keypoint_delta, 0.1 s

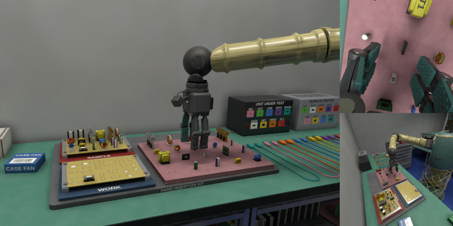R 79 268 790, -1 100 -1, -35 0 94, 59. Camera 359, 1 23 97, 100 -3 0

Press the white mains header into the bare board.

R523500515501501501502501502
